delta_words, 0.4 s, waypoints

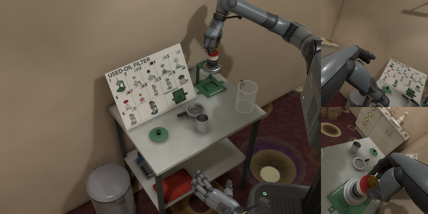R 207 984 1360, 0 100 1, -64 1 -77, 36, tips 17 20 123, 26 73 124, 6 73 124, -13 40 66. L 123 986 617, -8 31 95, 93 38 -4, 96, tips 17 13 122, 29 -106 123, 6 -107 125, -18 -107 121. Base. Camera 1978, -4 71 70, 100 6 0

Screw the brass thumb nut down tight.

R right 0 ccw 44 close 3t500503500i500498500m500498500r500500500 L right 0 B500500500
